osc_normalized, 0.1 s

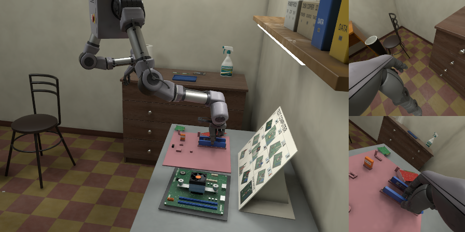R 394 -428 44, 1 2 -100, 50 87 2, 5, tips 15 36 125, 21 55 126, 5 56 125, -11 40 67, -27 37 59. L 219 359 139, 39 3 -92, 69 -67 27, 96, tips 15 12 123, 26 -105 124, 5 -106 125, -16 -106 122, -40 -102 103. Base. Camera -296 -1589 713, 36 85 -38, 93 -37 4

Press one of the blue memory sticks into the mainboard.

[0.000, 0.000, 0.000, 0.000, 0.000, 0.000, 1.00, 0.006, 0.032, -0.013, 0.000, -0.014, -0.006, 0.000, -0.014, -0.007, 0.000, 0.000, -0.012, 0.003, -0.004, -0.014, 0.000, 0.000, 0.000, 0.000, 0.000, 0.000, -1.00, 0.000, 0.000, 0.000, 0.000, 0.000, 0.000, 0.000, 0.000, 0.000, 0.000, 0.000, 0.000, 0.000, 0.000, 0.000, 0.000, 0.000, 0.000]
